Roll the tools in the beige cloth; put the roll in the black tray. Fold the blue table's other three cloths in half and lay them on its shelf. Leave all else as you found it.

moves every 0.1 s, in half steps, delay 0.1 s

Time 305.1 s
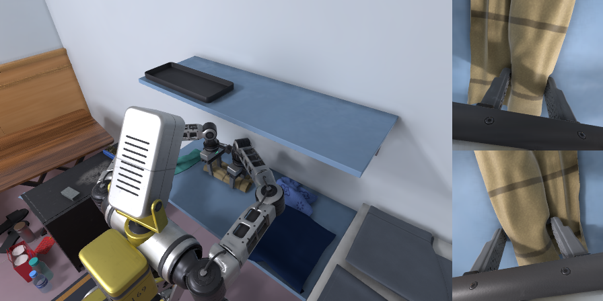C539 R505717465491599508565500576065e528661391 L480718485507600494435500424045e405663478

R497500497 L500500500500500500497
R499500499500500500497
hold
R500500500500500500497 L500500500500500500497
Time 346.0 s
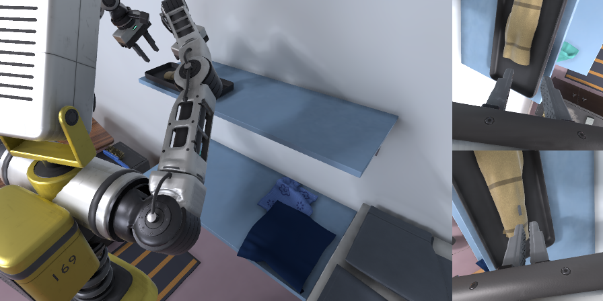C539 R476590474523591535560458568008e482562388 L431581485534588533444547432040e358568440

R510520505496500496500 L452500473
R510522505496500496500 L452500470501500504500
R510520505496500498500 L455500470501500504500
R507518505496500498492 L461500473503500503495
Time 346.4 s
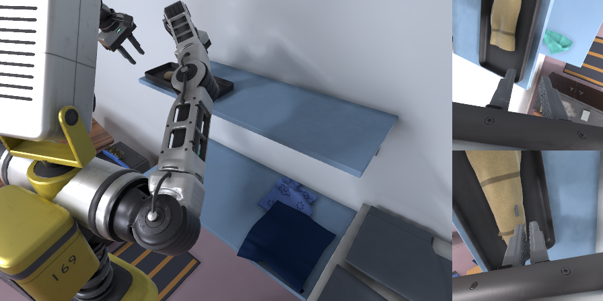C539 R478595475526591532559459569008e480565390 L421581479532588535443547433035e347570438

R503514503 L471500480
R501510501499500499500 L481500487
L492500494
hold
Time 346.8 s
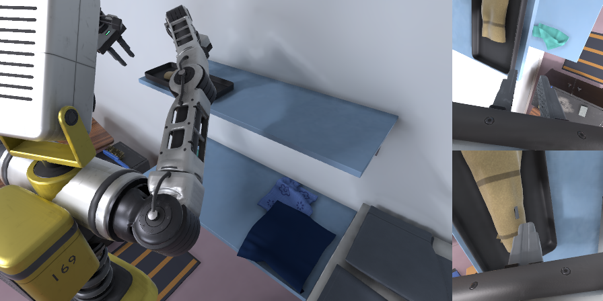C539 R479598476527591530559459570000e478567391 L415581475531588536443548433030e341572436

R500500500
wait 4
R500502500
R500506500
R501510501
R501510501
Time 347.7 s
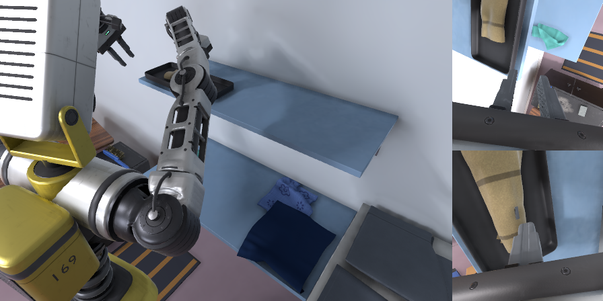C539 R479598476527591530559459570000e479567391 L415581475531588536442547433030e341572436

R500510500499500499500
R500508500
R500506500
R500504500
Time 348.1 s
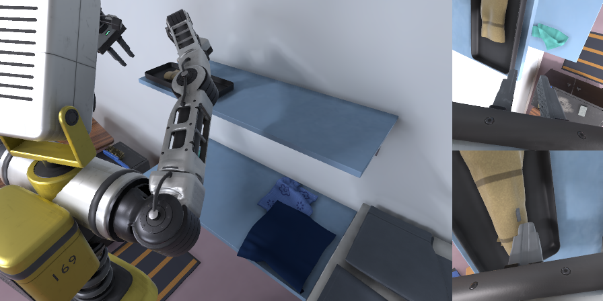C539 R479600476528591530559459570000e479568391 L415581475531588536442547433030e341572436

hold
hold
hold
hold
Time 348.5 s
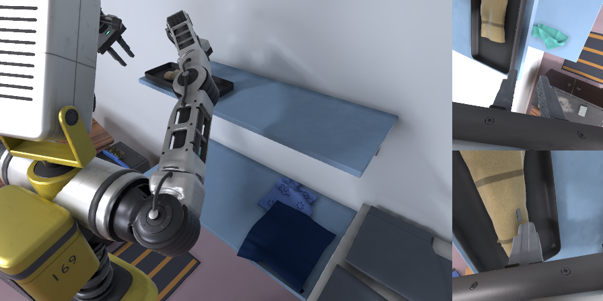C539 R479601476528591530559459570000e480568391 L415581475531588536442547433030e341572436

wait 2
R499500501
R497500503
R496500504
R494500505
R494500505
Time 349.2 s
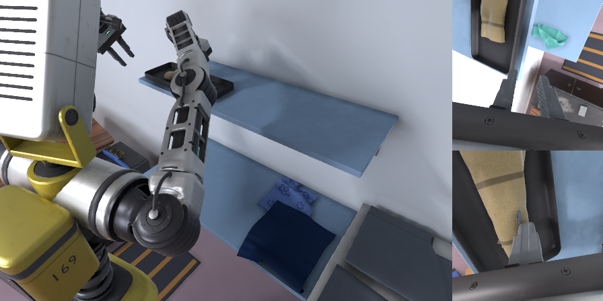C539 R479601476528591530559459570000e478569392 L415581475531588536442547433030e341572436

R495500507
R495500507
R493500507
R494500505
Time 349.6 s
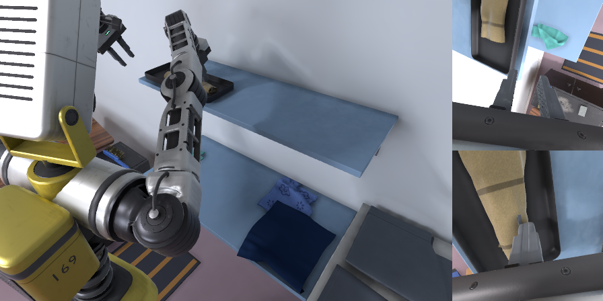C539 R477601478528591530559459570000e472571393 L415581475531588536442547433030e341572436

Re494506500
R499500501
R499500501501500501500
hold
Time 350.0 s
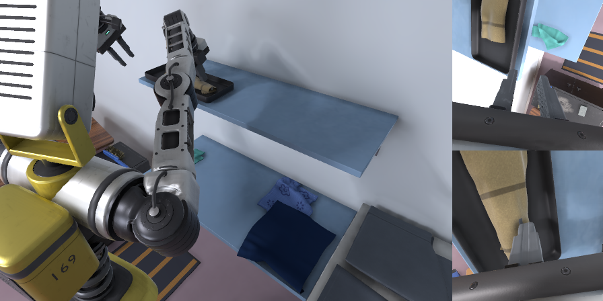C539 R477601478528591530559459570000e468572393 L415581475531588536442547433030e341571436

hold
hold
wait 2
R499500501
R499500501504500502500
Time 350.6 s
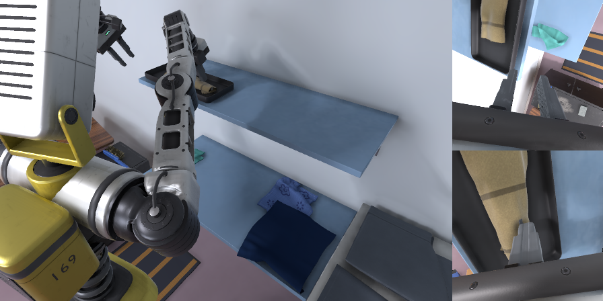C539 R476601478527591530559459570000e468572393 L415581475531588536442547433030e341572436

R497500503504500504500
R501502501504500504500
R496502504505500506500
R497500503505500506500
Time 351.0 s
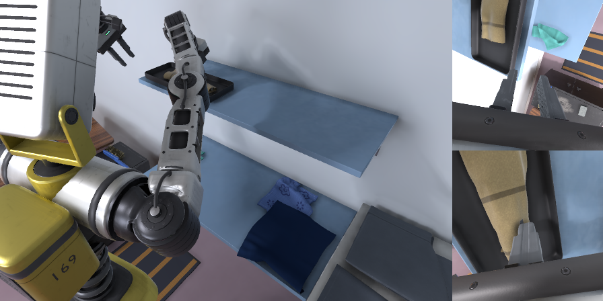C539 R476601479525591533560459569000e475572393 L415581475531588536442547433030e341572436

R499500501504500504500
R499500501
R499500501500500503500
hold
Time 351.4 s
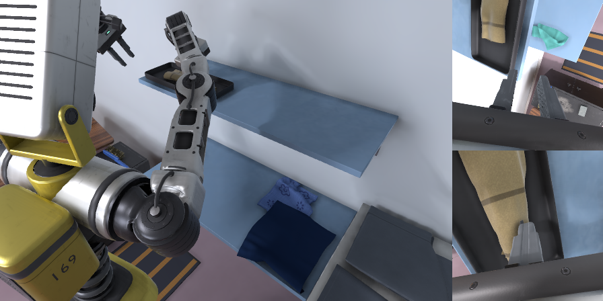C539 R475601479522591535561459568000e479572393 L415581475531588536442547433030e341572436

hold
hold
hold
R500496500
R500492497
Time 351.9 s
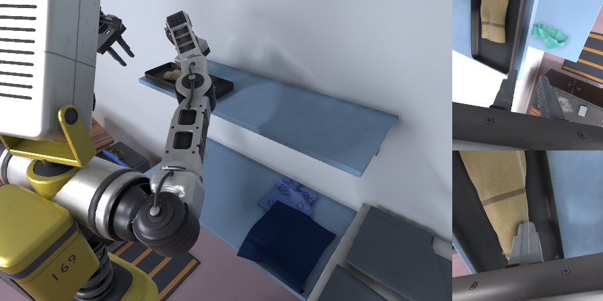C539 R475601479522591535561459568000e479572393 L415581475531588536442547433030e341572436

R500486494
R501480492e502484493
R498478489501500499500
R497476484
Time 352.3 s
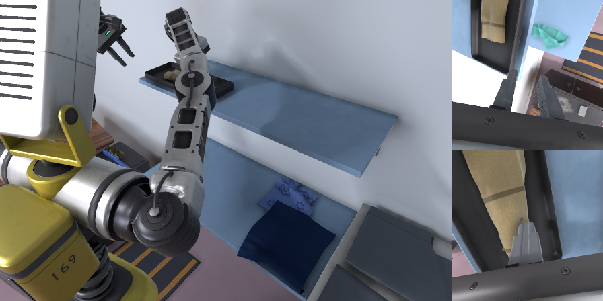C539 R475598478522591535561459568000e479570392 L415581475531588536442547433030e341572436

R494472476501502499500 L500500500
R493470468502502496500
R491470465502500496500
R492472467502500496500
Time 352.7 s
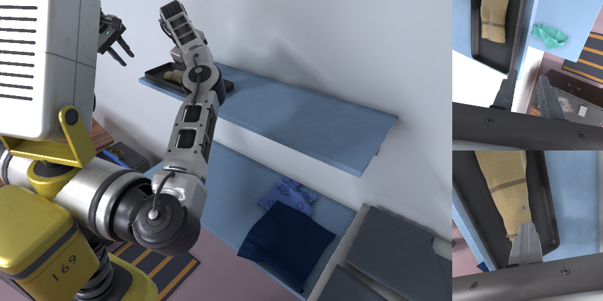C539 R474592473524590536561457567000e485565389 L415581475531588536442547433030e341572436

R493478474502500496500
R494486481
hold
R499498499
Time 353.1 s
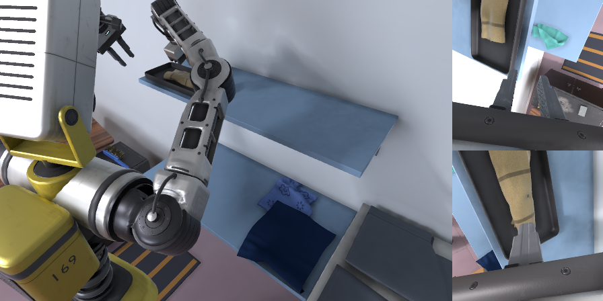C539 R473587467526589538560454566000e490562386 L415581475531588536442547433030e341572436

hold
hold
R491500490500500500510 L497504497500502503500
R480502478499502501507 L496510493497504505500
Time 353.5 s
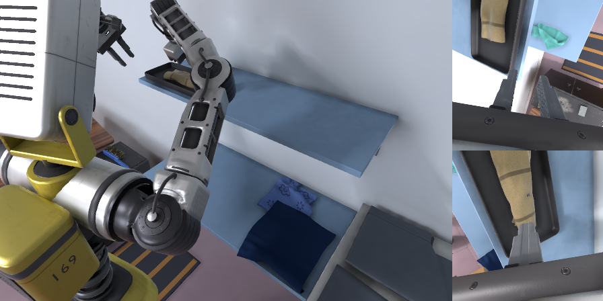C539 R472587467526589537560455566000e490562386 L415581475531588536442547433030e341572436

R470504463496504504500 L494518487497508508500e495498497
R459508451493504507508 L491524484495512510497
R450510443494504508500 L488530481493516514500
R447510440492504509503 L487534479492518515500
